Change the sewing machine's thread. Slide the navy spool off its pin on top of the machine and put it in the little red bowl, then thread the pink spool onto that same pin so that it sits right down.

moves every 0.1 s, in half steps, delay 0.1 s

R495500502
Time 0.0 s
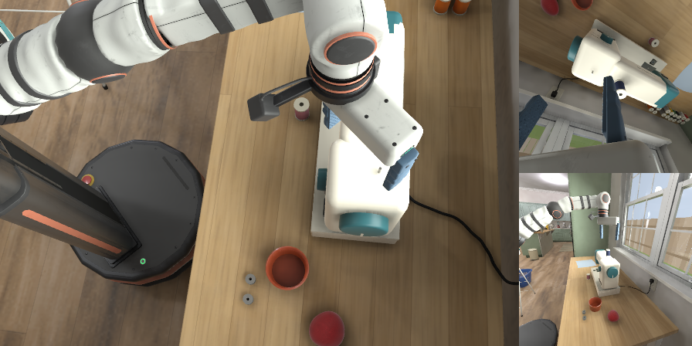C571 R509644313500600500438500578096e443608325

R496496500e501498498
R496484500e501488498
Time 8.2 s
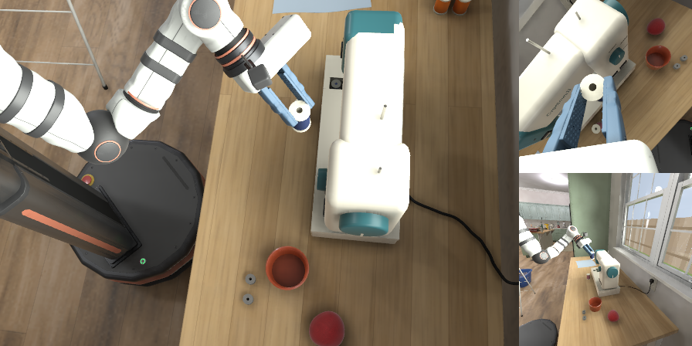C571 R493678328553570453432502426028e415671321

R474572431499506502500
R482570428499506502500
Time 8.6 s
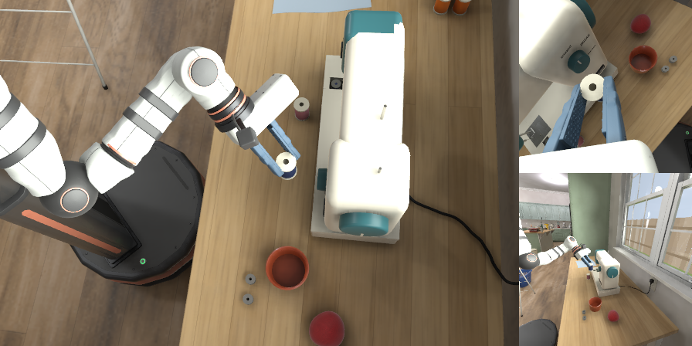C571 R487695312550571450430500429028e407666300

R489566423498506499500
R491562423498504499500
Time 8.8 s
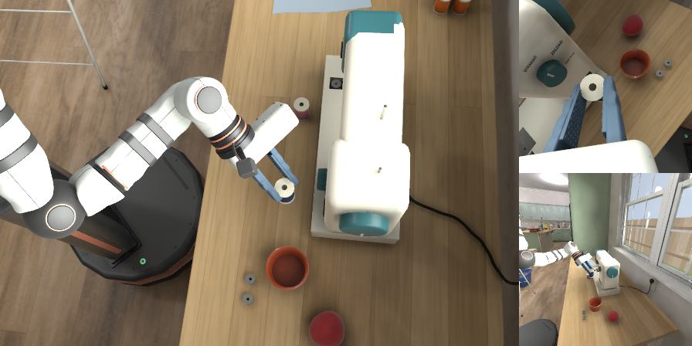C571 R486703303548571449428499431028e406661291

R491560422500504500500
R493562422500504500500
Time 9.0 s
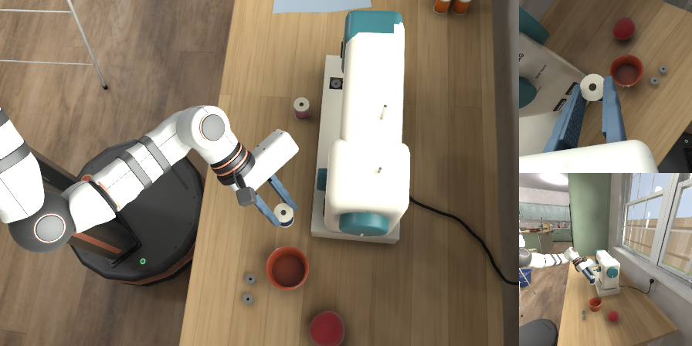C571 R485710295548571447426499432028e405657286

R496560426501504498500
R499550445501504498500
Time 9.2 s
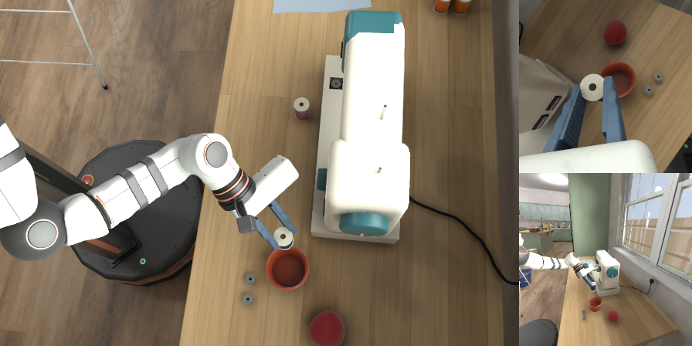C571 R484717285546571447425499434028e404655284

R499536464
R498518484500500500500
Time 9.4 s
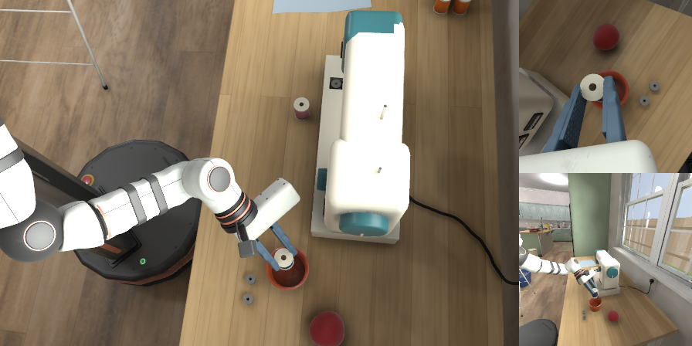C571 R484723278546571446424500435028e403655284

hold
hold
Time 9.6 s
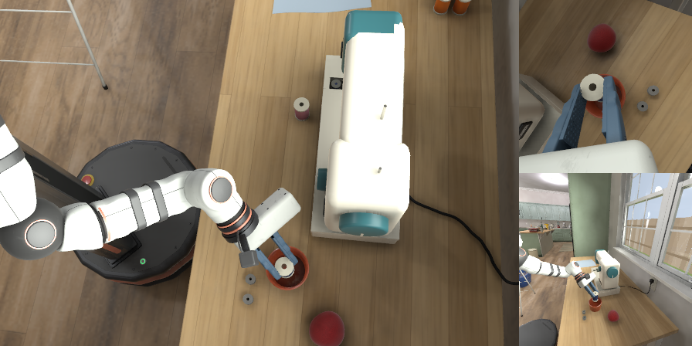C571 R484725276546571446424500435028e402656285

hold
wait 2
R500500504
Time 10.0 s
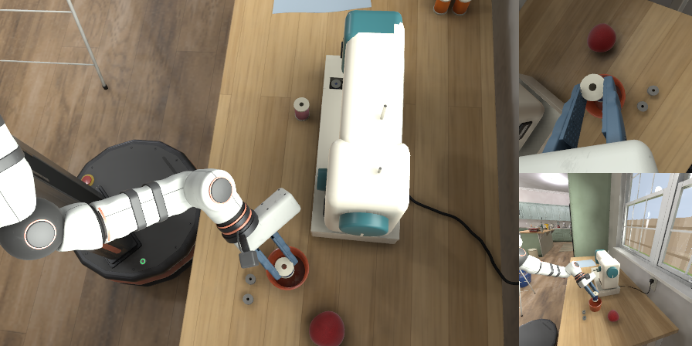C571 R484725276546571446424500435028e402656285

R502500505
R503498503
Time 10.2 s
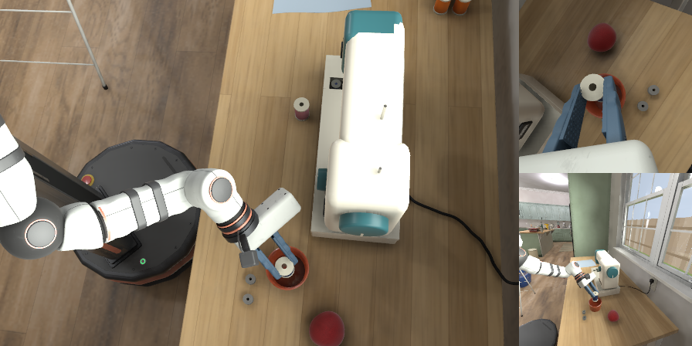C571 R484726276546571446424500435028e402656285

hold
hold
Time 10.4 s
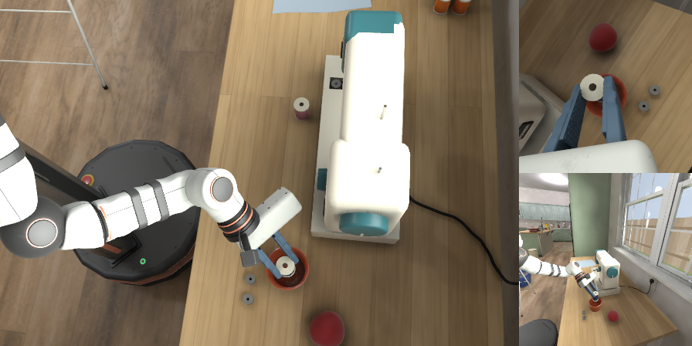C571 R485725276546571446424500435028e403657285

hold
R498514504
R498528505
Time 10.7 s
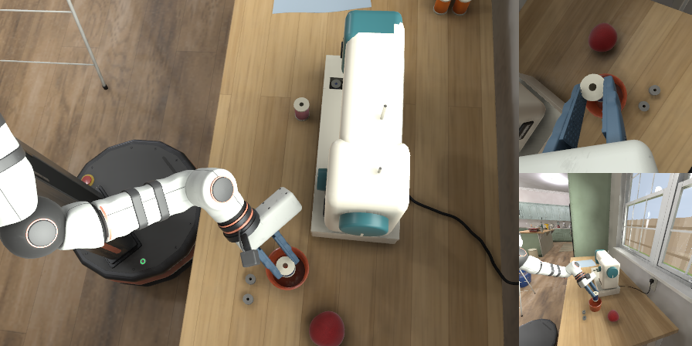C571 R485725276546571446424500435028e403657285

R499542506
R500550504
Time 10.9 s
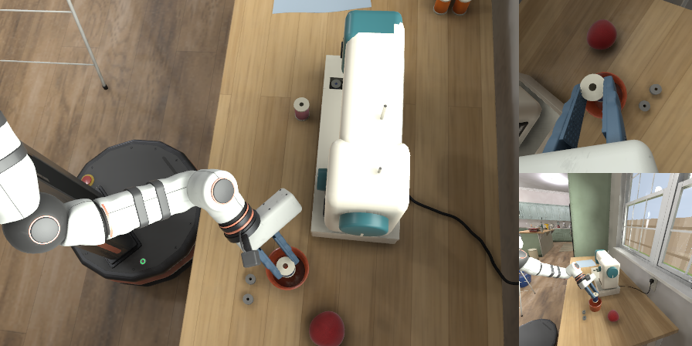C571 R484729277546571446424500435028e402660288

R498546504
R498536504
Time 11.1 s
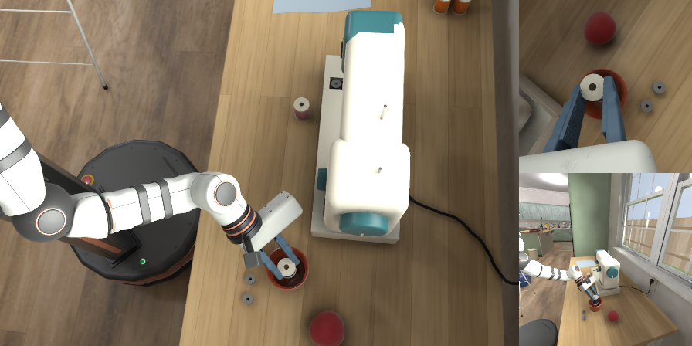C571 R485734277545571446424500435028e402664293

R497526501
R497516501500500500511
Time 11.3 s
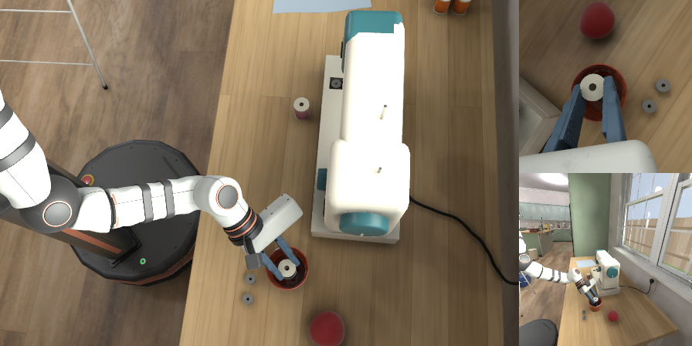C571 R485739277546571446424500435028e402666297

R499506502
hold
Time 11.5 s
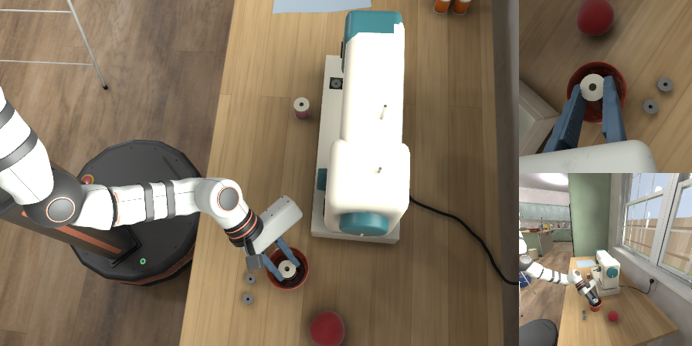C571 R485741277546571446424500435028e402667299

hold
R499500502
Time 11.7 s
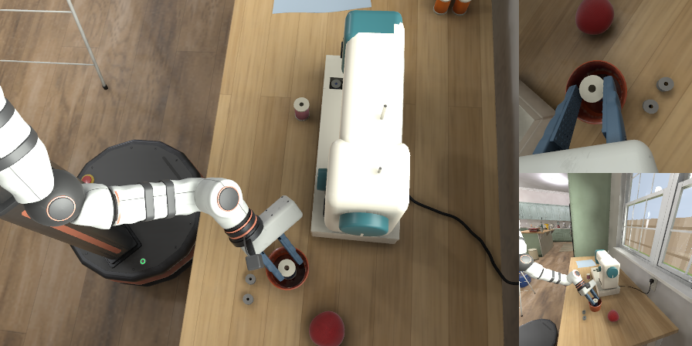C571 R484741277546571446424500435040e402667299

hold
hold
hold
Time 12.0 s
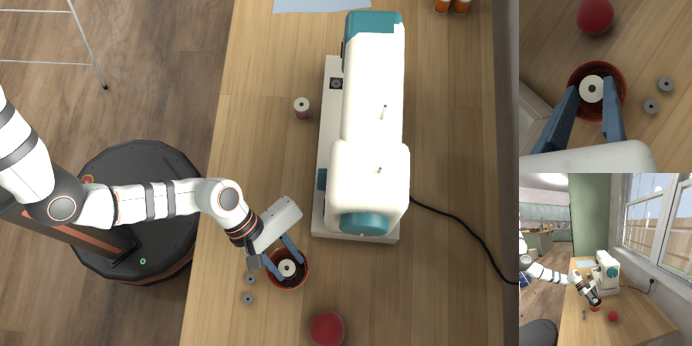C571 R484741277546571446424500435040e403667299

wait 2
R498498499
hold
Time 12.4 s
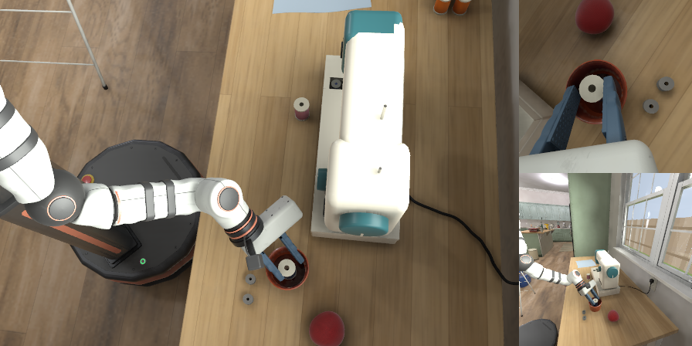C571 R484741277546571446424500435040e403667299

hold
hold
R495476502
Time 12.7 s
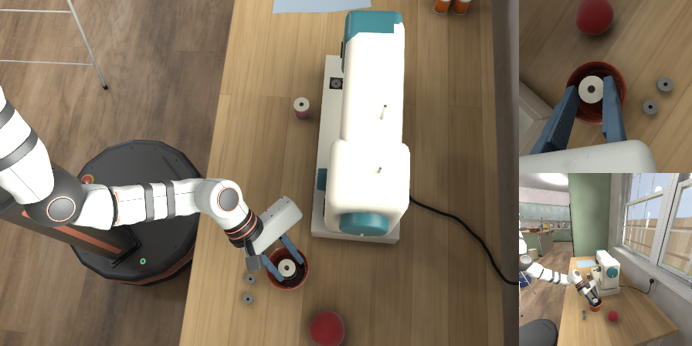C571 R484741277546571446424500435040e402667299

R491454505
R490450517500494500500
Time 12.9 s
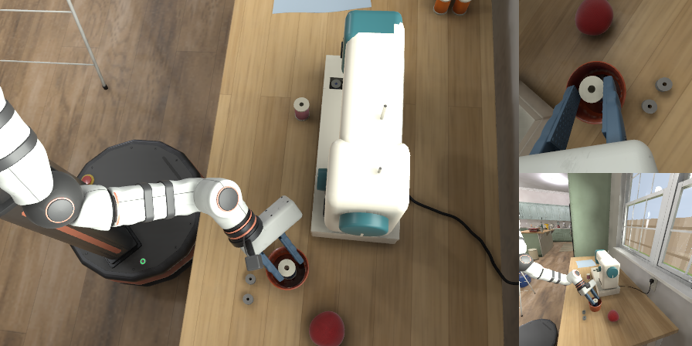C571 R484739277546571446424500435040e402666297

R492454538500488500507
R497470571500478500500
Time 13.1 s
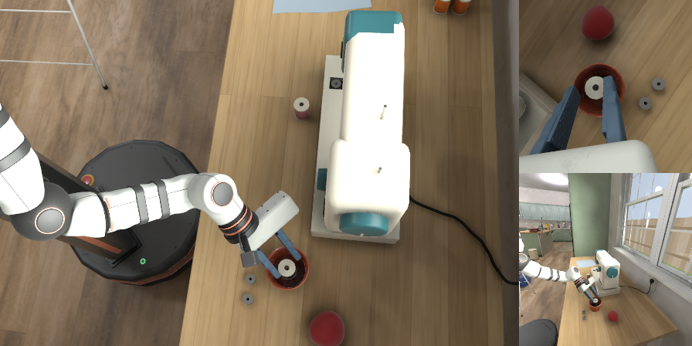C571 R483734278547571447425500434040e400663292

R501488599498470499516
R504498612498468499500
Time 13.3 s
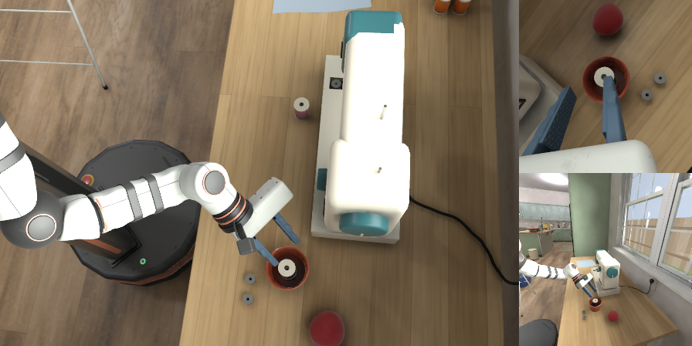C571 R482730285551571451431500428047e398662290

R507502615500468500500
R506502617502470501500
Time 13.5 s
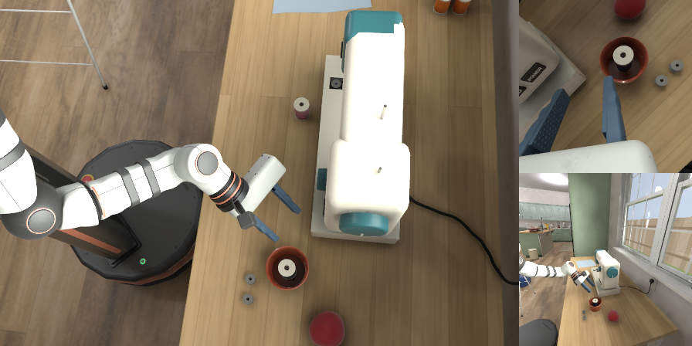C571 R483730297557570457440500420057e395667295

R505502616502470501500
R505504616502470501500
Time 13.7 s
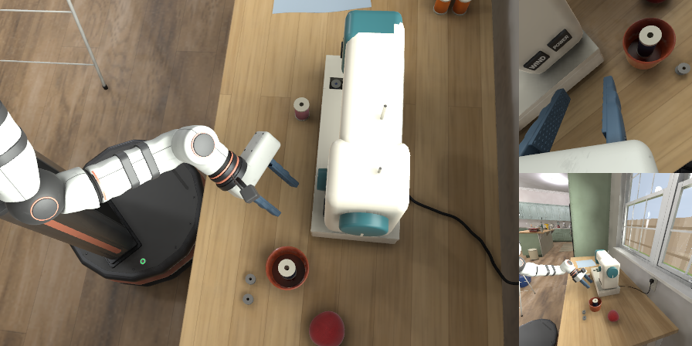C571 R484730310561571464449500414057e393671302

R505504616502470501500
R504502618503470499500
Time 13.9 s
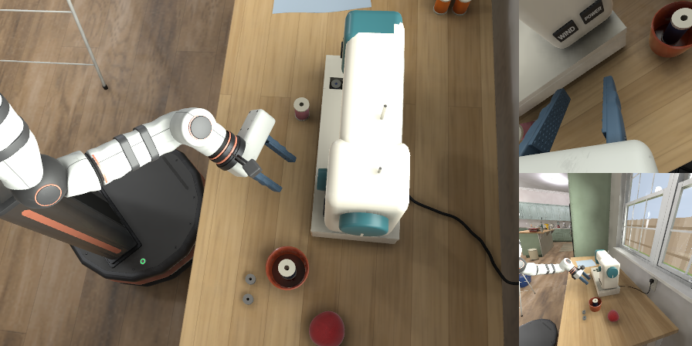C571 R484730322564571471459500409057e391674310

R502502617503470499500
R500504616500468500500
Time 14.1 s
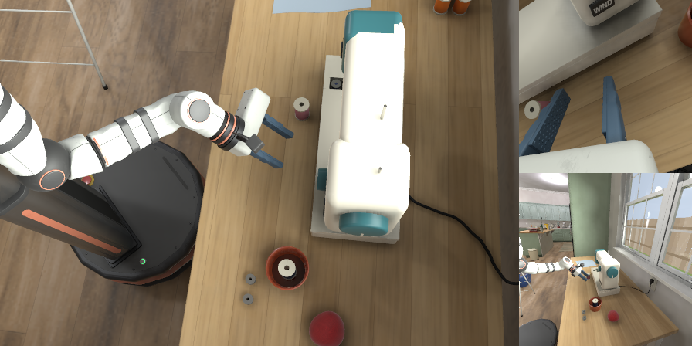C571 R485731335567571479470500405057e390676317

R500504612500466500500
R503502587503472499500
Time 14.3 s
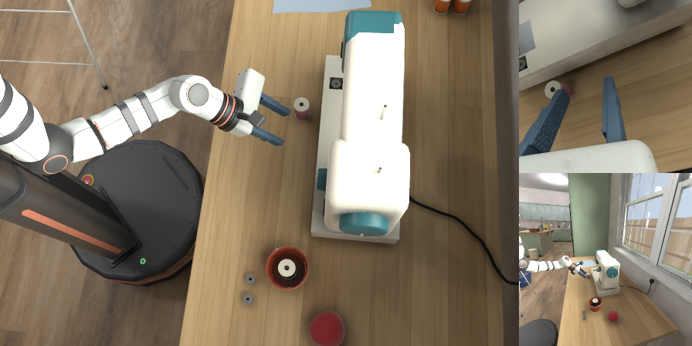C571 R485731347569571486481499402057e389678325

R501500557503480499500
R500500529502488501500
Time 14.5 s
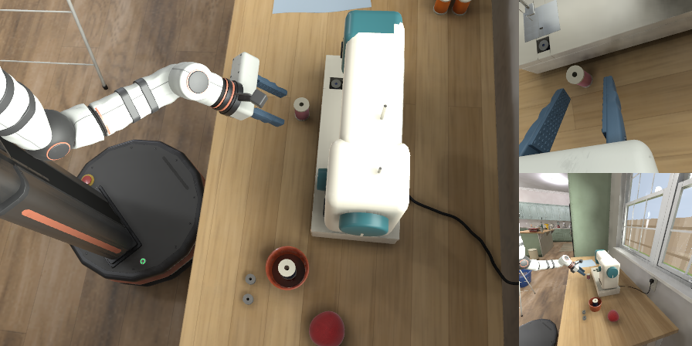C571 R485731357571571494492500400057e389678330

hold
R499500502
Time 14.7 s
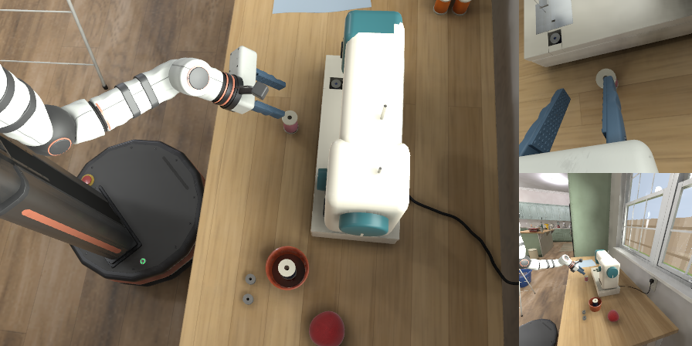C571 R485732361571571497497500400057e389678331

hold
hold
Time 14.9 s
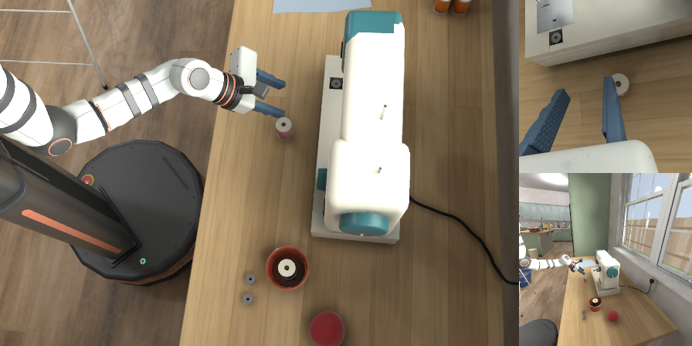C571 R486732361571571498497500400057e390678331

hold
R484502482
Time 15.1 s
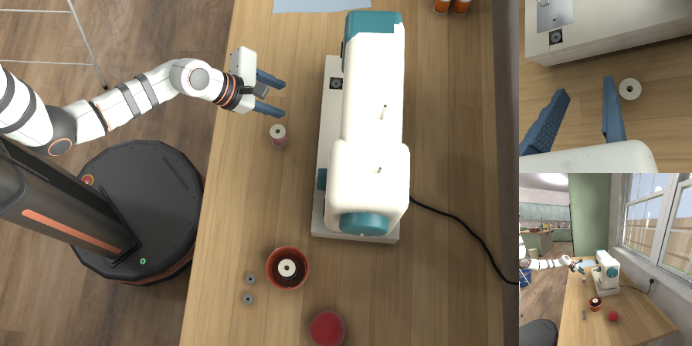C571 R486732361571571498497500400057e389678331

R468504459
R451508438
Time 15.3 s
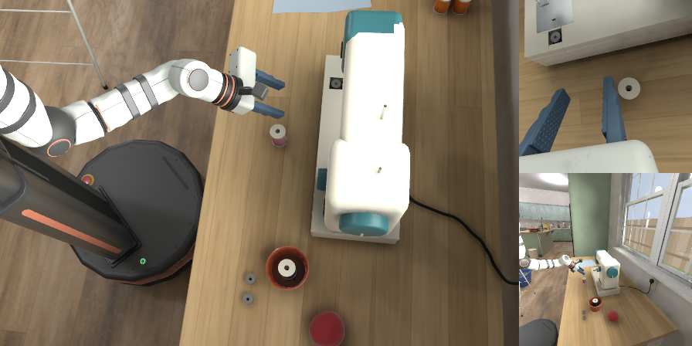C571 R484732359570571498497500400057e388678330

R449512433498500499493
R490530458
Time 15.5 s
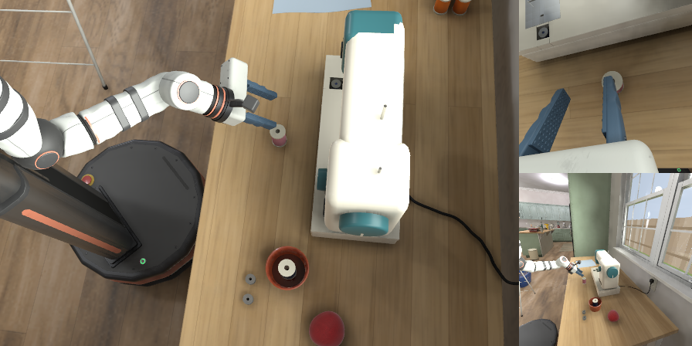C571 R479733353570571498497501400057e383677323

R535550491498500499490
R547548508
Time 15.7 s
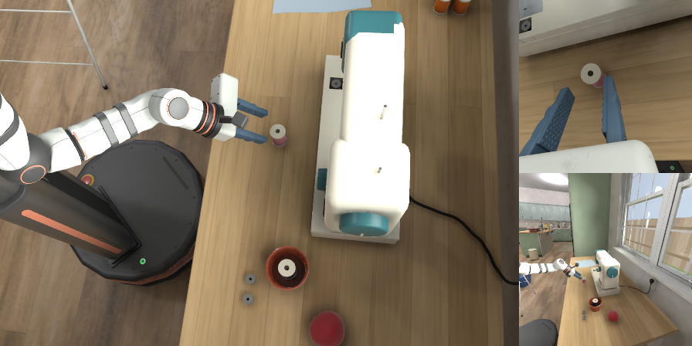C571 R477735347571571498497500400050e382677319

R535534509
R515516507
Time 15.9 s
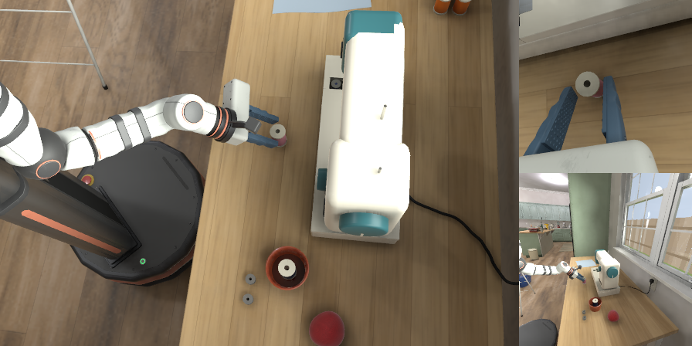C571 R482741348571571498497500400045e388677322

R501502503
hold
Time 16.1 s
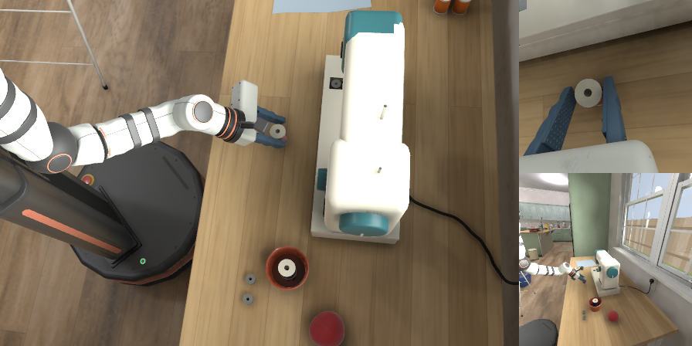C571 R485744348571571498497499400045e391677323

hold
R500500504500500500494
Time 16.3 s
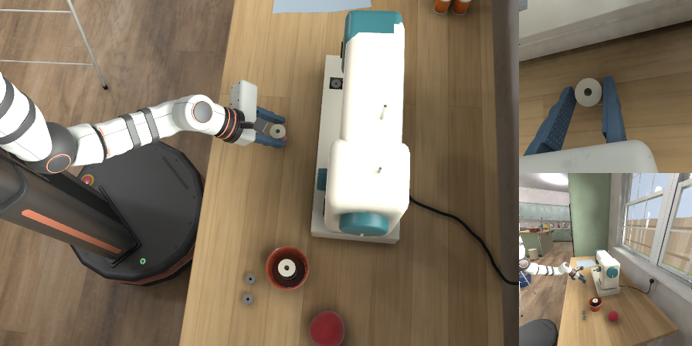C571 R484743348571571498497500400045e391677323

R499500506500500500460
R498500504500500500460
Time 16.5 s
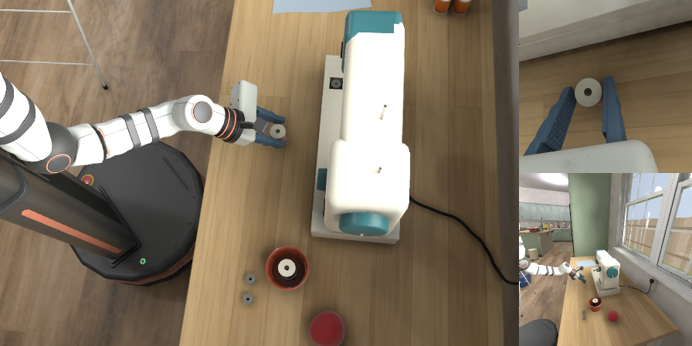C571 R485743348571571498497500400045e391677324

R499500502500500500460
R499500502500500500468
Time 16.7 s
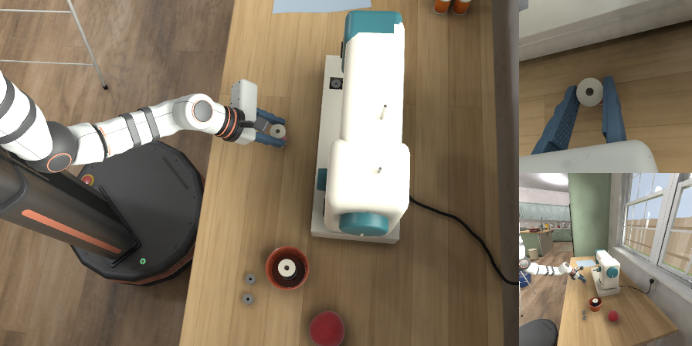C571 R485743349571571498497500400032e391677324

R499496502
R496474500
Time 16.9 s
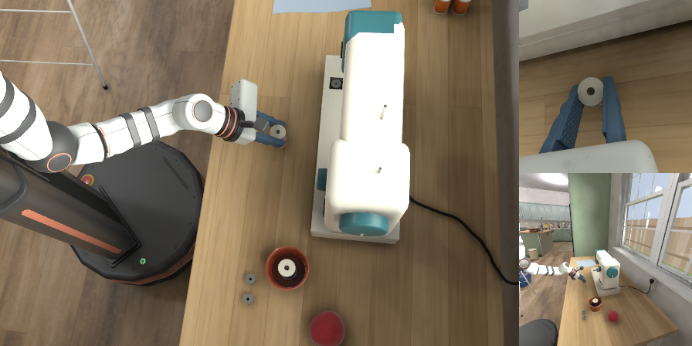C571 R485743349571571498497500400031e391677324

R496448500500502500500
R502422495500506500500
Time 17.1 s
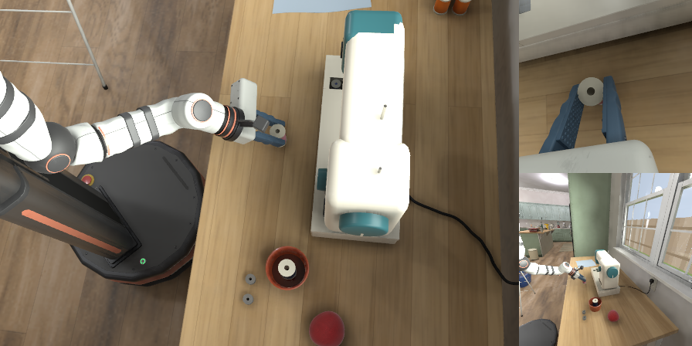C571 R484741349571571498497500400031e390677323

R514402489500510500500
R523396484498512499500
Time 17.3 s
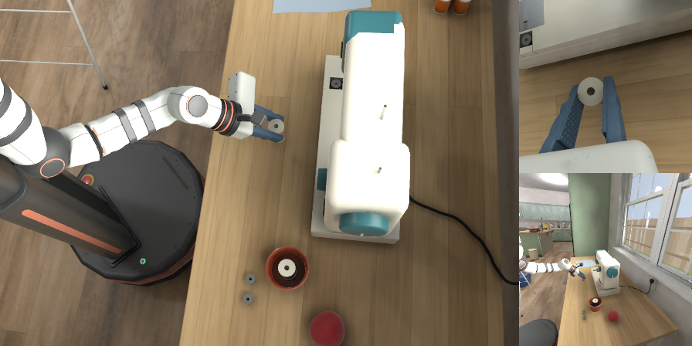C571 R485733348571571497496501400031e388677321

R527394484498512499500
R530394483498510499500
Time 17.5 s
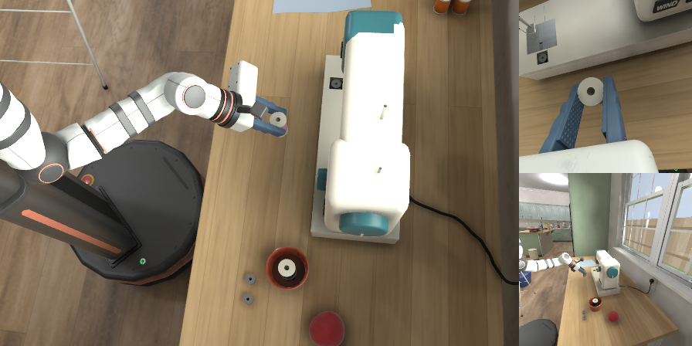C571 R487721346570571495492501400031e390676318

R531394481498510499500
R531394479500510500500
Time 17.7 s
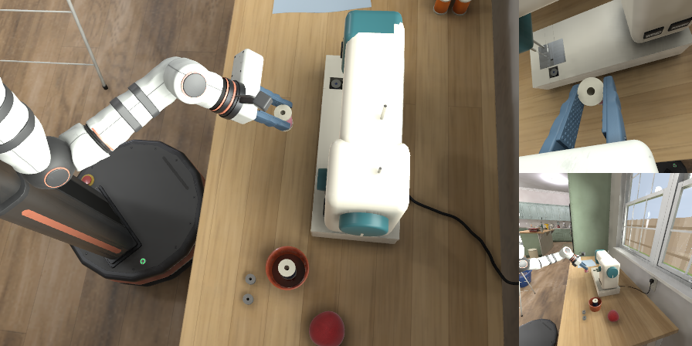C571 R490710344570571492488501401031e394676316

R533394480500510500500
R535396481498512499500
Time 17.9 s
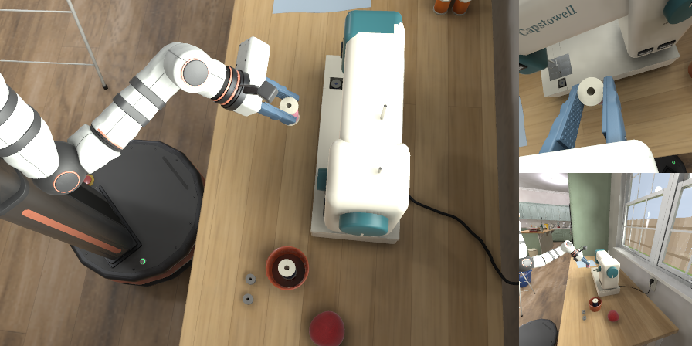C571 R493698342570571490485501401031e400674312

R538398480498512499500
R543400478498510499500
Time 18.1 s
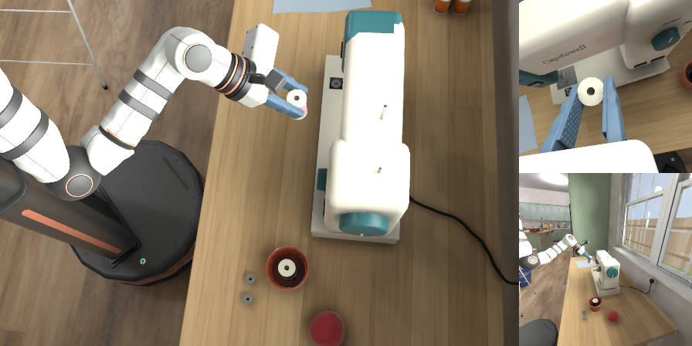C571 R497687340569571487481501402031e408671310

R549406474498510499500
R561418471500510500500
